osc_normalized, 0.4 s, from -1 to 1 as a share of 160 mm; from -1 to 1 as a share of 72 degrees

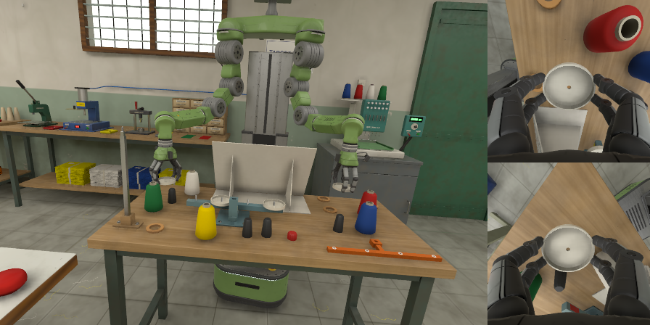R 444 -370 71, 0 0 -100, -81 59 0, 72, tips 19 -45 147, 18 43 147, -18 43 147, -18 -45 147. L 361 395 109, -1 1 -100, 98 19 0, 71, tips 19 44 147, 18 -43 147, -18 -44 147, -18 45 147. Base. Camera 1459 158 452, -95 -17 -25, -19 98 6

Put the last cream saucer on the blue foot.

[0.234, 0.182, 0.226, 0.001, 0.002, 0.007, 0.09, 0.000, 0.000, 0.000, 0.000, 0.000, 0.000, 0.000, 0.000, 0.000, 0.000, 0.000, 0.000, 0.552, -0.306, 0.243, 0.000, 0.002, 0.024, 0.10, 0.000, 0.000, 0.000, 0.000, 0.000, 0.000, 0.000, 0.000, 0.000, 0.000, 0.000, 0.000, 0.000, 0.000, 0.000]
